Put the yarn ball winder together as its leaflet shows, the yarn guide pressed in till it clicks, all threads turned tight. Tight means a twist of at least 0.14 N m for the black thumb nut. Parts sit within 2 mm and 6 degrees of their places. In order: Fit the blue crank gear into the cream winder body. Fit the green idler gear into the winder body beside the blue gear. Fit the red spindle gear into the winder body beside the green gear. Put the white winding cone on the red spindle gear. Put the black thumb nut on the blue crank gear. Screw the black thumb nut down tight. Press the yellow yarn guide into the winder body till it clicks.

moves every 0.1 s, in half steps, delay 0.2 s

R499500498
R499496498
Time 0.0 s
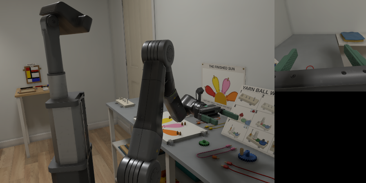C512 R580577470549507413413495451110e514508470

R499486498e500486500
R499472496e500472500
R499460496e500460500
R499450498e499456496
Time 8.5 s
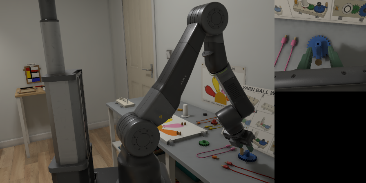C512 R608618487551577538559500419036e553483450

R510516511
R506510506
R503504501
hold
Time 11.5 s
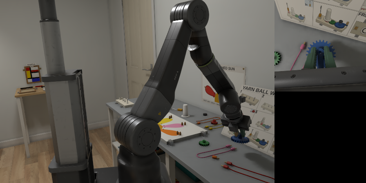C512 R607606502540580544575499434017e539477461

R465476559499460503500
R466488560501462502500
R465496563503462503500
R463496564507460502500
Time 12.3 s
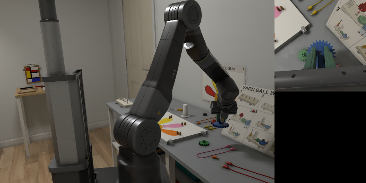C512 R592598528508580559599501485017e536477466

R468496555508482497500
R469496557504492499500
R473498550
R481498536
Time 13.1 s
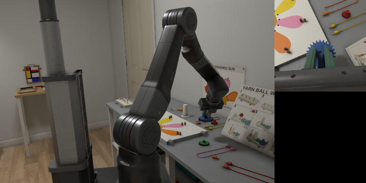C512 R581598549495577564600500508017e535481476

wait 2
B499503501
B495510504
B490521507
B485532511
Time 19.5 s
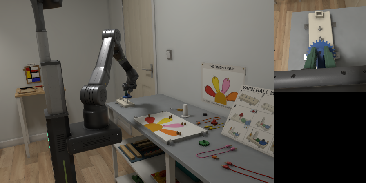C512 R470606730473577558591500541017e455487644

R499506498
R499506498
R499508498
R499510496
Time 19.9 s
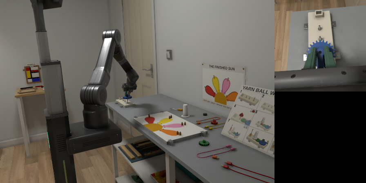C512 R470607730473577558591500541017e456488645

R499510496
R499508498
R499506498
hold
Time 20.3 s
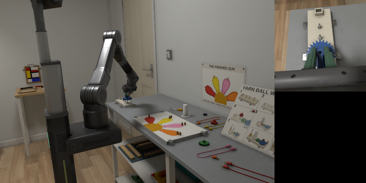C512 R469610730473577559591500541017e456490646

hold
R501506496
R502504493
hold
hold
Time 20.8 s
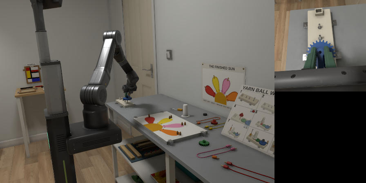C512 R470610730473576559591500541017e457490646

R499504498
R497504503
R498504505
R497504503
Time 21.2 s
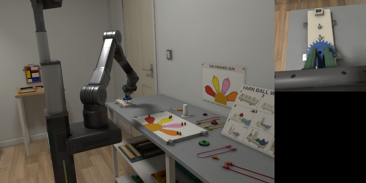C512 R470610730473576559591500541017e457490646

R499498498
R501498496
hold
hold
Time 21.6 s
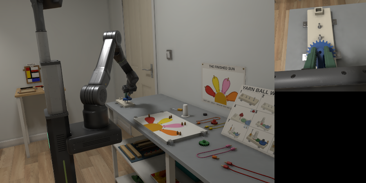C512 R469611730473577558591500541017e456490647

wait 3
R501496496
hold
hold
R501506496
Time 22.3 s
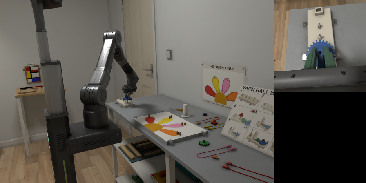C512 R469610730473576559591500541017e457490647

R501514496
R501520497
R501522496
R501522496
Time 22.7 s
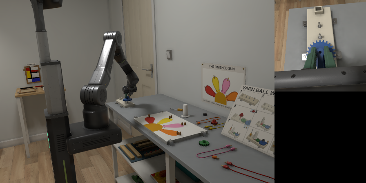C512 R469612730473576559591500541017e457491647

R501520496
R501516496
R501510497
R501504497
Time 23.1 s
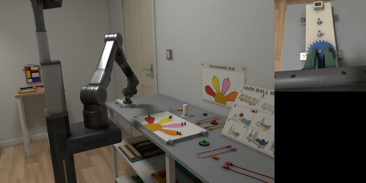C512 R469617730473576559591500541017e458494650

hold
hold
R501500496500500500519
hold
hold
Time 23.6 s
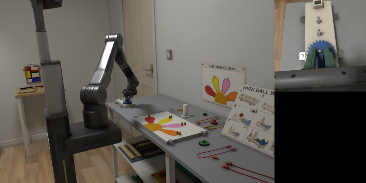C512 R469618730473576559591500541017e459495651

hold
hold
hold
hold
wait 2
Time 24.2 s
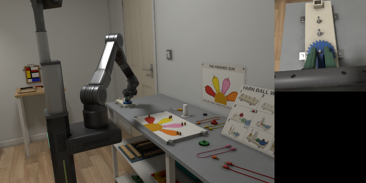C512 R470618730473576559591500541027e459495651

hold
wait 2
R505482484500502500500
R514468466498504501530
R523458445496508499500
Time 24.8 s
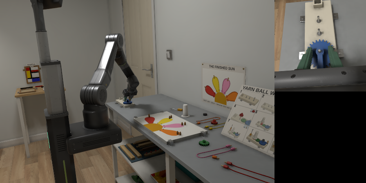C512 R470619730473577558591500541036e459495651

R531460430494512500500
R538462415494516500500
R543466405492518501500
R544470400491520499500
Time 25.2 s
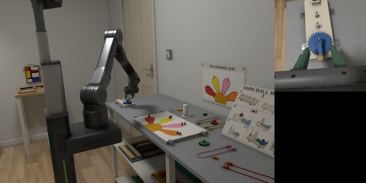C512 R474611720476578558593502536059e459487642

R543474398493520498500
R543478398493520498500
R545480398494520500500
R545480398494520500500
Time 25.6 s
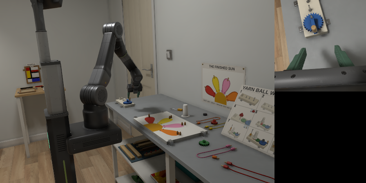C512 R484605699485581556597503522066e460477628

R544482396493520498500
R545484398493520498500
R545486398495520498500
R545488398496520499500
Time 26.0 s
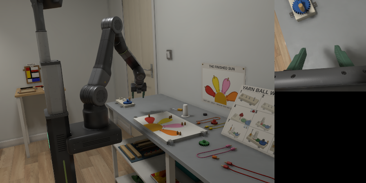C512 R494600677494584554600503507066e460471614

R547490397496520499500
R547494397495520498500
R545496398497520497500
R545498398497522499500
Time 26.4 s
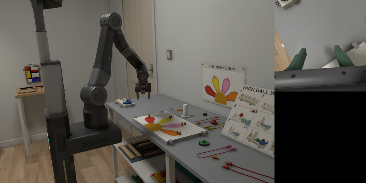C512 R504598655502585552600503492066e460467602

R546500395497522499500
R547502397497520497500
R547500397499520496500
R547500397499520498500
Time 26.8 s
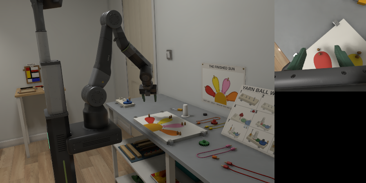C512 R514597633511586550597501476066e462465593

R547500397499522498500
R545502398499522498500
R545502398501520496500
R548504399501520496500
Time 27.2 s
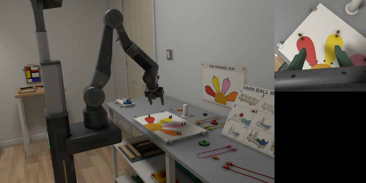C512 R524597611520586547592500462066e465466584

R548506399501520497500
R545508398501520497500
R545510398501522496500
R544514400502522495500
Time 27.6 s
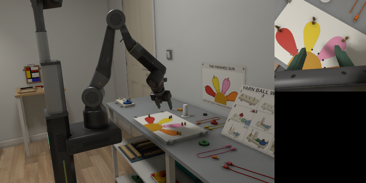C512 R534598589529585545586498448066e471468575

R544514400503520497500
R544516400503520497500
R544518400504520494500
R545520402504520494500
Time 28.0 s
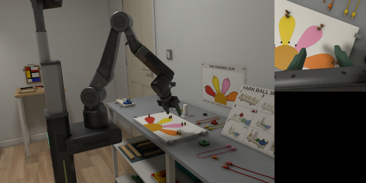C512 R544601567537583542577498436066e479472564

R545520402505520496500
R547522403505520496500
R546524408504518494500
R543526422504516494500
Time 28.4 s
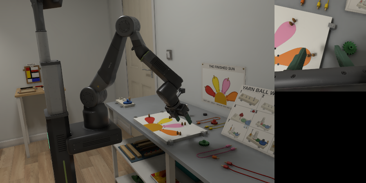C512 R554605545546580539566498425066e486479551

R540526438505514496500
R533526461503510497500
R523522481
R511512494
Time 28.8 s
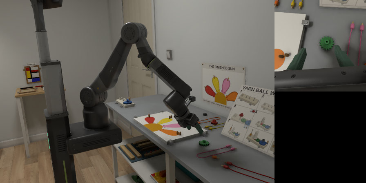C512 R563611529552577536558500418066e493488540

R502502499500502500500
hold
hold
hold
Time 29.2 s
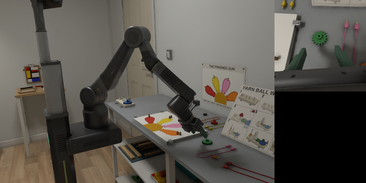C512 R568615525554577535555500416066e496491538

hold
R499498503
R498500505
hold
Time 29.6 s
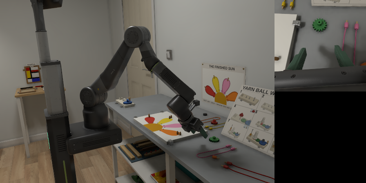C512 R568615525554577535555500416066e496491538

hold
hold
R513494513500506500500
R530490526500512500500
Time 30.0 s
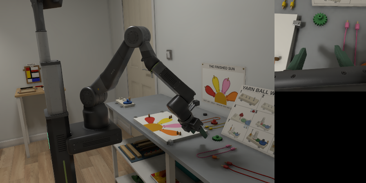C512 R568615525554577535555500416066e496491538

R547486539498518501500
R557488544498522501500
R560492545499524498500
R556500540501522497500
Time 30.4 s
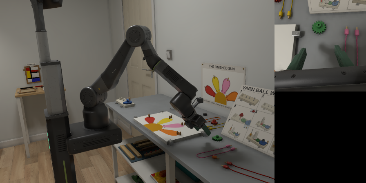C512 R575613531557577529546500411066e498490543

R543506527500514500500
R529512517500506500500
R513508508
R503500503499502498500
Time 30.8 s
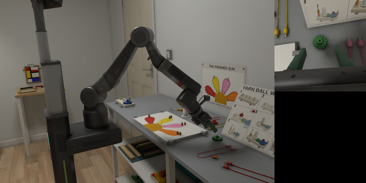C512 R587614539560577522534500406066e502491551

R496496501
hold
R500500500500500500468
R508512504
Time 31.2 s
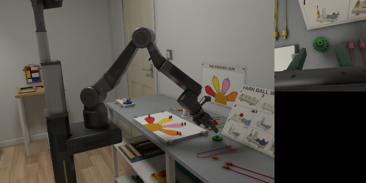C512 R588615539561577521533500405066e504492552

R518524509
R525532512
R525534512
R522530509
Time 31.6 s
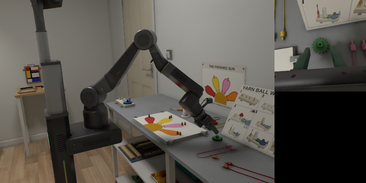C512 R591618540561577521533500405037e506495552

R517524507
R513516506
R508512506
hold
